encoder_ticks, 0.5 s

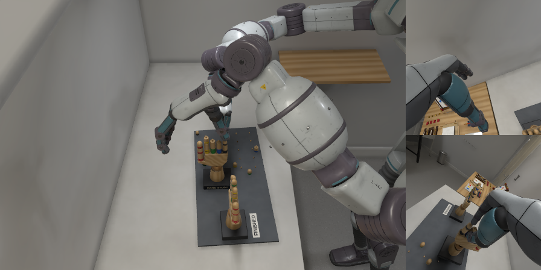R joints 70 48 -63 95 102 -61 -47, 679 -137 258, 3 15 -99, 16 98 15, 9, tips 21 37 153, 24 79 155, 9 54 93. L joints 87 33 -42 90 49 -101 35, 804 203 570, 0 0 -100, -100 0 0, 119, tips 22 14 152, 30 -130 154, 6 -130 154. Torso joints 554. Base. Camera 841 861 1215, -6 -72 -69, -99 14 -5
2849,2599,1332,3129,3214,1355,1514,9,21,37,153,24,79,155,9,54,93,3037,2427,1567,3072,2604,902,2442,119,22,14,152,30,-130,154,6,-130,154,554,0,0,2048

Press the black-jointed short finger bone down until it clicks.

2840,2595,1324,3116,3218,1366,1497,10,21,37,153,23,79,155,9,54,93,3037,2424,1565,3066,2603,904,2440,119,22,14,152,30,-130,154,6,-130,154,554,0,0,2048
